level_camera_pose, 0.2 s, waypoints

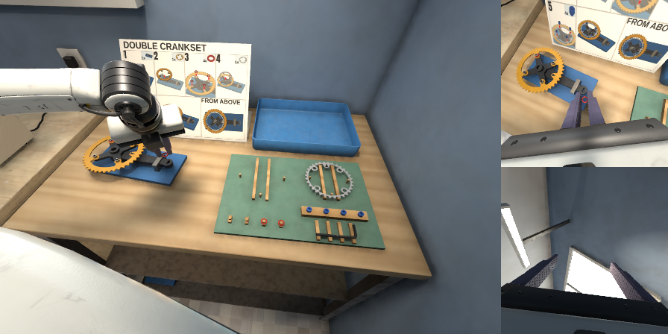R 134 -524 207, -41 -32 85, 15 90 41, 128. L -227 388 408, -18 89 43, 93 0 37, 15. Base. Head 22 48. Camera 1358, 0 74 67, 100 0 0
R533369302459468585515590541128 L443597352482589543593500537015 B500500500 E500500

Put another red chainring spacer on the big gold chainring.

R533369301459468586514590540128 L433597360482588544593501537009
